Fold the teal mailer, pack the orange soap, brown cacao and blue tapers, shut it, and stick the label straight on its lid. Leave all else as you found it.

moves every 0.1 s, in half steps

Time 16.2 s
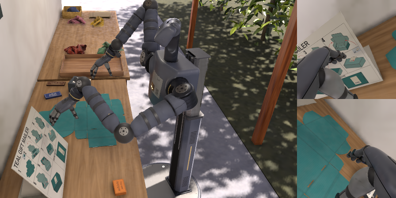C530 R436700658500600500407500464096t515488623i521606624m504606625r487607622l472604602e508598697 L405704543500600500593500536096t515512623i521394624m504394625r487393622l472396602e483692505

R500504500 L500502500
R500500500e500492496 L500498500
R502488499e500482496 L500488500e498484501
R502474499e502468495 L500474500e500470500
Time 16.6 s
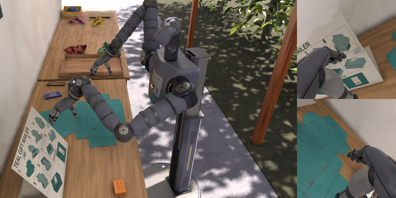C530 R436698658500600500407500464096t515488623i521606624m504606625r487607622l472604602e508596696 L405702543500600500593500536096t515512623i521394624m504394625r487393622l472396602e483691505

R502462499e500450485 L502460499e498458501
R499452498e500436471 L502450499e496452500
R499452498e504444480 L500452500e496452502
R499460498e503454492 L500460500e498456501
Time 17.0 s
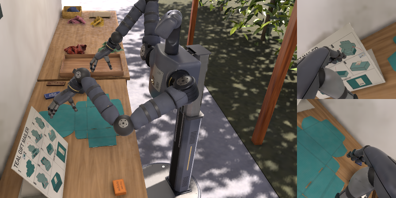C530 R436687658500600500407500464096t515488623i521606624m504606625r487607622l472604602e508585693 L405691543500600500593500536096t515512623i521394624m504394625r487393622l472396602e483681505

R500466500e501458497 L500462500e500458500
R500466500e499458498 L500462500e500458500
R502462499e504458498 L500460500e498456501
R502462499e501456497 L500462500e500458500
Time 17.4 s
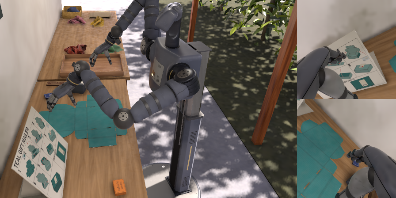C530 R436678658500600500407500464096t515488623i521606624m504606625r487607622l472604602e509576693 L405682543500600500593500536096t515512623i521394624m504394625r487393622l472396602e483672505

R502464499e498456496 L502462499e500458500
R499464498e499456498 L500462500e500458500
R499464498e499458498 L500462500e500458500
R500468500e496456495 L500466500e500460500
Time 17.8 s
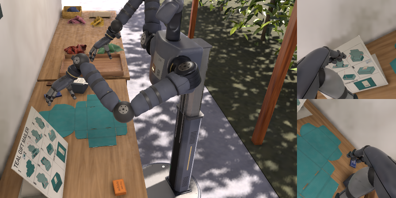C530 R436669658500600500407500464096t515488623i521606624m504606625r487607622l472604602e508567693 L405673543500600500593500536096t515512623i521394624m504394625r487393622l472396602e483663505

R502478499e496478521 L500476500e502466499
R501492497e499494522 L500490500e502480499
R500500500e502498504
Re502494490
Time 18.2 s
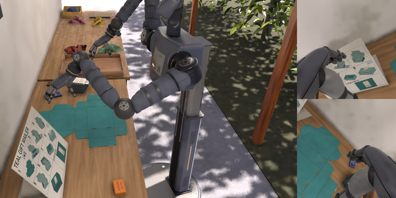C530 R436667658500600500407500464096t515488623i521606624m504606625r487607622l472604602e508565697 L405671544500600500593500536096t515512623i521394624m504394625r487393622l472396602e483659505

hold
hold
hold
B500500504
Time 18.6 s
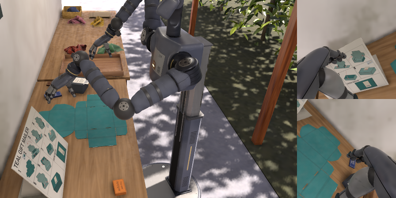C530 R436667658500600500407500464096t515488623i521606624m504606625r487607622l472604602e508565697 L405671543500600500593500536096t515512623i521394624m504394625r487393622l472396602e483659505

B500500514
B500500526
R499502494 L502502495 B500500537
B500500547
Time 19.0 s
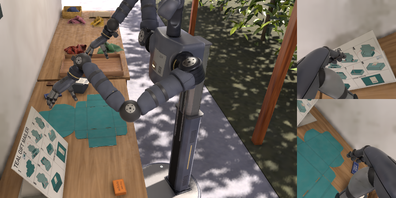C530 R431667648500600500410500456096t515488623i521606624m504606625r487607622l472604602e501565694 L410671531500600500590500544096t515512623i521394624m504394625r487393622l472396602e490659500

L502502495 B500500556
R501504497 B500500564
B500500570
L502502499 B500500574
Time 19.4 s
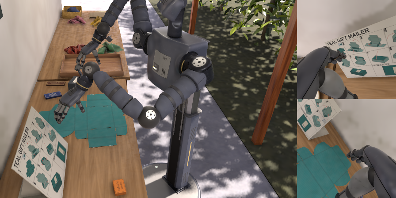C530 R423667624500600500421500439096t515488623i521606624m504606625r487607622l472604602e484565684 L426671505500600500579500561096t515512623i521394624m504394625r487393622l472396602e509659491

B500500576
B500500577
B500500577
R502502499 B500500574
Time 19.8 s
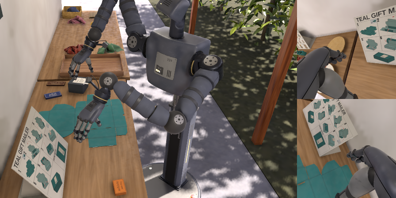C530 R421667594500600500437500422096t515488623i521606624m504606625r487607622l472604602e465565666 L452671479500600500563500578096t515512623i521394624m504394625r487393622l472396602e535659485

B500500570
B500500564
B500500556
B500500547
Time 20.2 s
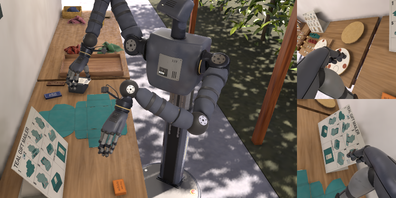C530 R423667572500600500451500413096t515488623i521606624m504606625r487607622l472604602e453565649 L473671464500600500549500587096t515512623i521394624m504394625r487393622l472396602e558659485

R499504503 B500500537
L496502502 B500500527
R499502503 B500500515
R500502504 L497500503 B498500505
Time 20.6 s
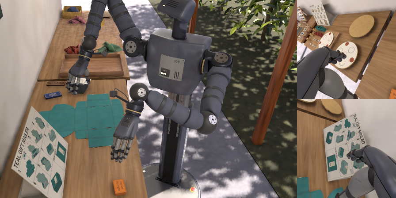C530 R426667562500600500459500409096t515488623i521606624m504606625r487607622l472604602e450565640 L485671458500600500541500591096t515512623i521394624m504394625r487393622l472396602e567659486

B489500500
L499500503 B476500499
B463500499
B452500499
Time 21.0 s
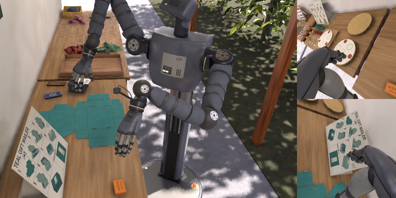C530 R429668570501600501459501409096t515488623i521606624m504606625r487607622l472604602e454564649 L487672466500600501541499591096t515512623i521394624m504394625r487393622l472396602e571659495

B444500499
B440500499
B440500500
B443500500
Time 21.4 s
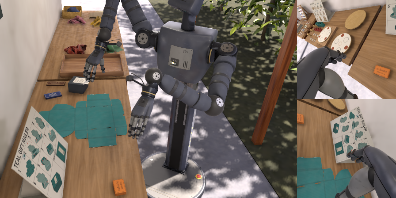C530 R441667597500600500459500409096t515488623i521606624m504606625r487607622l472604602e465564672 L500671494500600500541500591096t515512623i521394624m504394625r487393622l472396602e581659518

B450500500
B459500500
R499506494 B471500500
B485500499
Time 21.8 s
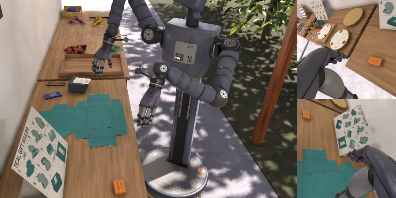C530 R448667613500600499459499409096t515488623i521606624m504606625r487607622l472604602e472565689 L507670509500600499541501591096t515512623i521394624m504394625r487393622l472396602e589659534

B496500497
B501500490
B501500480
B500500469
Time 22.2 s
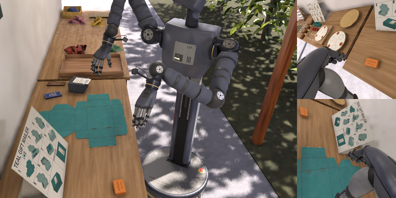C530 R447667614500600500456501410096t515488623i521606624m504606625r487607622l472604602e473565693 L502672509500600500544500590096t515512623i521394624m504394625r487393622l472396602e586659535

R502502510 L500498509 B500500460
L500498509 B500500451
B500500444
R498504496 L497504497 B500500437
